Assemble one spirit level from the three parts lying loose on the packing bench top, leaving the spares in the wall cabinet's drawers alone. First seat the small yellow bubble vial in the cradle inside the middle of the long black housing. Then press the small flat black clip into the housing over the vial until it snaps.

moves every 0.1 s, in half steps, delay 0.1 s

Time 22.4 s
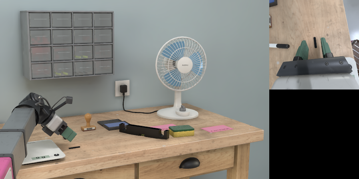C510 R439608609565568533545500411040e409579568

hold
hold
hold
hold
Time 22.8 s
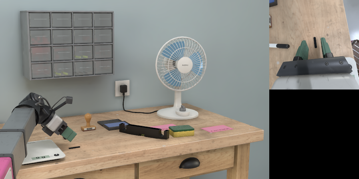C510 R439608609565568533545500411040e409579568

hold
hold
hold
hold
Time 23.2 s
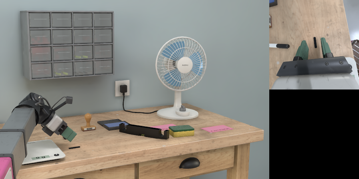C510 R439608609565568533545500411040e409579568

hold
hold
R504510502500500500497
R505522504
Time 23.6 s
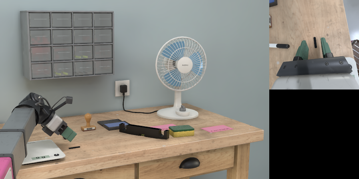C510 R439608609565568533545500411040e409579568

R507532503500498500500
R507534503500498500497
R504528502
R501516502500500500497
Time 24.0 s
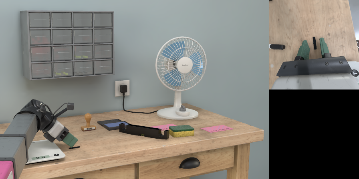C510 R440615610565568533545500411034e410585569

R500508500
R502504499500500500497
hold
R500500500500500500497
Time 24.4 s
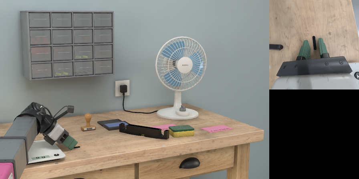C510 R440617609565568533545500411028e409587569

hold
R500500500500500500497
hold
R502500499500500503497
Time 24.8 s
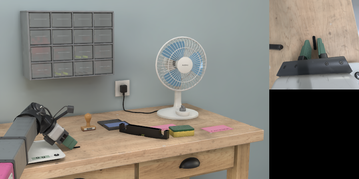C510 R440617610566568533545500411022e409587569

hold
R502500499500500500497
hold
R501500502500500500497
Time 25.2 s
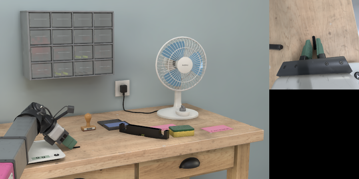C510 R440617609565568533545500411016e409587568

hold
R501500502500500500497
hold
R503500500500500500497
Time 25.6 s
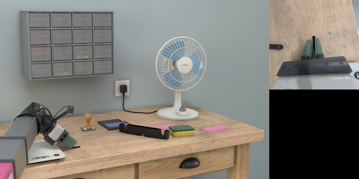C510 R440617609565568533545500411010e409587569

hold
hold
hold
hold
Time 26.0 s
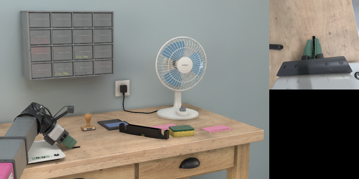C510 R440617609565568533545500411008e409587569

hold
hold
R500478500
R505454504500500503500
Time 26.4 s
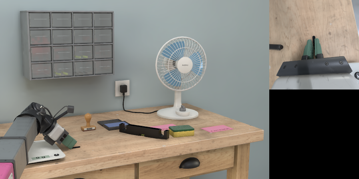C510 R440615609565568533545500411008e409586569

R527430515502504506500
R556424532504508512500
R580444549505518525500
R598470561507528539500
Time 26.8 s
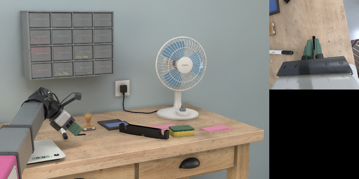C510 R450602615560574531539506408008e420571576

R606486565507538549500
R606490565505542550500
R603492565503546549500
R602492563500548549500
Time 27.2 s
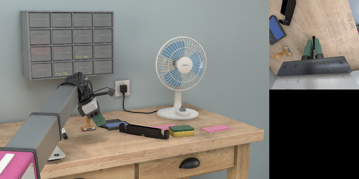C510 R471600629539590519507518402008e449562596

R605490563496548547500
R607492562494548543500
R605496563491546540500
R604500562490542534500
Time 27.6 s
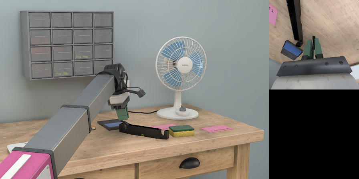C510 R493599642512599506468510406008e481556616

R596506557490532524500
R583510549493520515500
R558510535497510507500
R536508521
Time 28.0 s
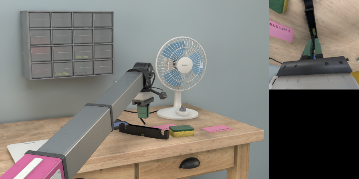C510 R509601652500600500453500412008e499557628

R517504507500500500500
R507500503
hold
hold
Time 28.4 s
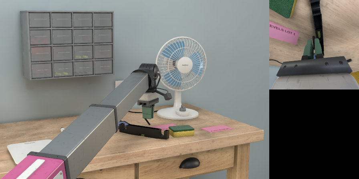C510 R512602654500600500452500412008e504558631

hold
hold
R497498500
hold
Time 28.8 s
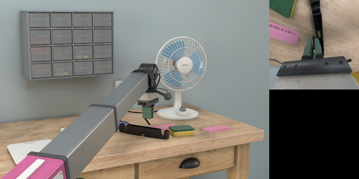C510 R512602654500600500452500412008e504558631

hold
R500498500
hold
hold
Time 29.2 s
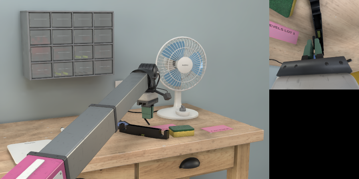C510 R511602654500600500452500412008e504558631

hold
hold
hold
hold
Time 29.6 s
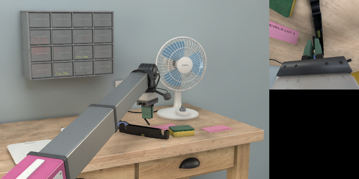C510 R511602654500600500452500412008e504558631

hold
hold
hold
R503498500
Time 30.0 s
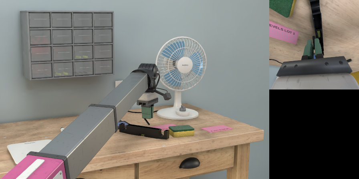C510 R511602654500600500452500412008e504558631

hold
hold
hold
hold
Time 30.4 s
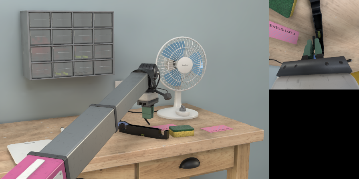C510 R512602654500600500452500412008e504558631

hold
hold
hold
hold
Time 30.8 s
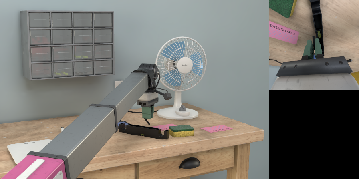C510 R512602654500600500452500412008e504558631

hold
hold
hold
hold
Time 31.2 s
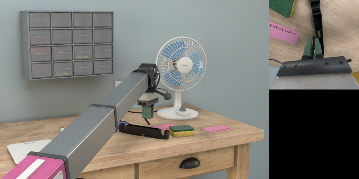C510 R512602654500600500452500412008e504558631

hold
hold
R499498498
R493498493495496503500
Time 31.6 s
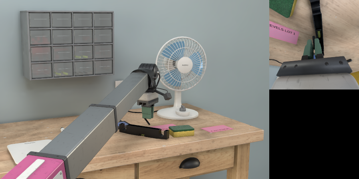C510 R512602654500600500452500412008e504558631

R486498488492494506500
R484500487487494506500
R484504487483494507500
R490514492481492508500
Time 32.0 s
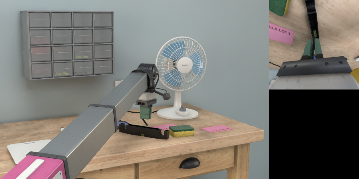C510 R509602651496600491456490411008e503559632

R496522498482492510500
R501524502486494507500
R502522503487496506500
R501514502
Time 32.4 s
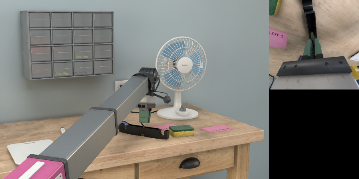C510 R508606651492598481461479410008e504562636

R501506502
R502500499500498500500
hold
R500498500
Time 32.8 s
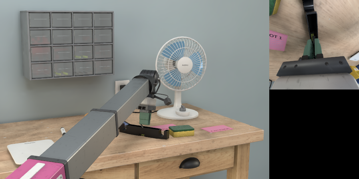C510 R508608651491597479462477410008e505565638

hold
hold
hold
hold
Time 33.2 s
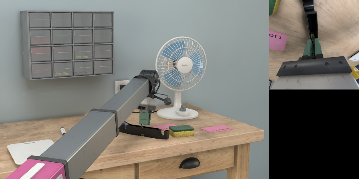C510 R508608651491597479462477410008e505565638

hold
hold
hold
hold
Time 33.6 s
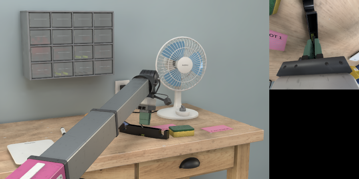C510 R508608651491597479462477410008e505565638

hold
hold
hold
hold
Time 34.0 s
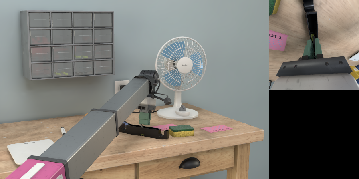C510 R508608651491597479462477410008e505565638

hold
R500500500
R501502502
R502504503
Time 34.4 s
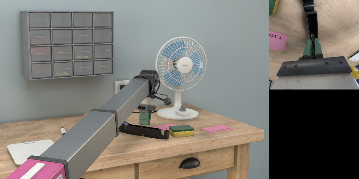C510 R508608651491597479462477410008e505565638

R502504503
hold
R503502500500502500500
R502502499511506495500
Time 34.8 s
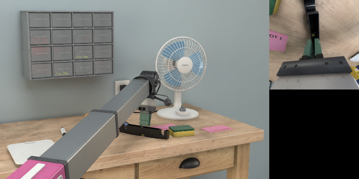C510 R509609652491597479462477411008e506566639

R499500496524510488500
R496498491530512484500
R497498492529510485500
R499496496519506492500
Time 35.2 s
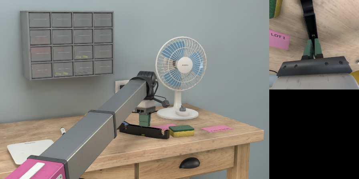C510 R508610651499600497454497411008e501565629

hold
R500498500
hold
hold
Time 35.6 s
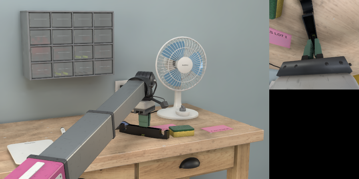C510 R508610650500600501453500412008e501565627

hold
hold
hold
hold
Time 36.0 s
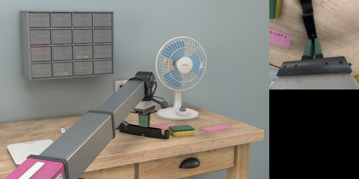C510 R508610650500600500453500412008e501565627

hold
hold
hold
hold
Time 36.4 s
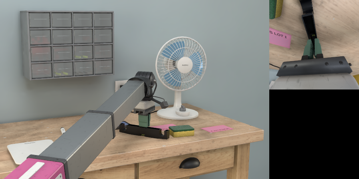C510 R508610650500600500453500412008e501565627

hold
hold
hold
hold
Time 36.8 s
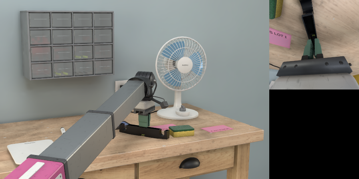C510 R508610650500600500453500412008e501565627

hold
hold
hold
hold
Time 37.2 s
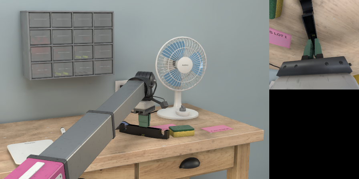C510 R508610650500600500453500412008e501565627

R502498499
R505500497
R509500496
R509502496
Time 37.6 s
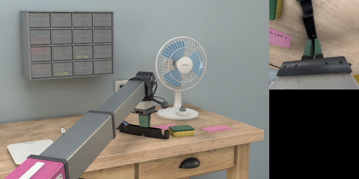C510 R509610650500600500453500412008e501565627

R509502496
hold
hold
hold
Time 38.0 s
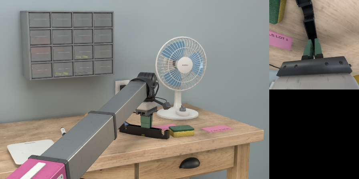C510 R510610649500600500453500412008e503566626

R500498500500502500509
hold
hold
hold
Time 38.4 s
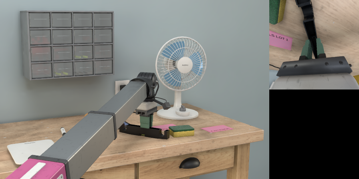C510 R510610649500600500453500412017e503566626

hold
hold
hold
hold
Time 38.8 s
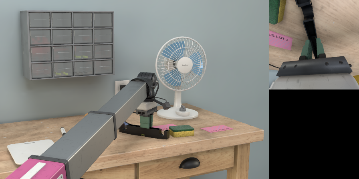C510 R510610649500600500453500412017e503566626

hold
hold
hold
hold
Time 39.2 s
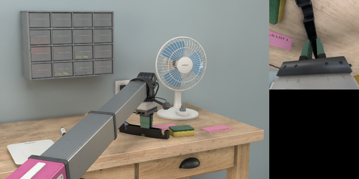C510 R510610649500600500453500412017e503566626

hold
hold
hold
hold
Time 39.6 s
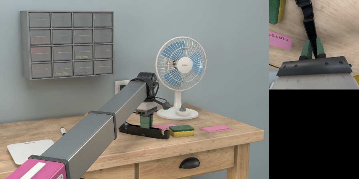C510 R510610649500600500453500412017e503566626

hold
hold
hold
hold
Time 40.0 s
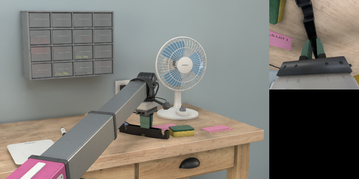C510 R510610649500600500453500412017e503566626

hold
hold
hold
hold
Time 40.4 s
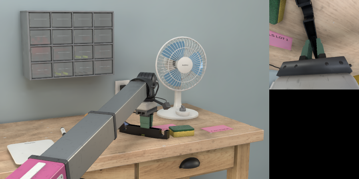C510 R510610649500600500453500412017e503566626

hold
hold
hold
hold
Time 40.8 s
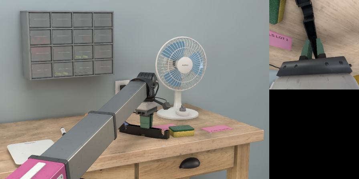C510 R510610649500600500453500412017e503566626

hold
hold
hold
hold
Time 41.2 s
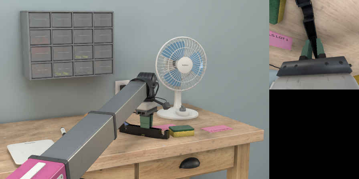C510 R510610649500600500453500412017e503566626

hold
hold
hold
hold
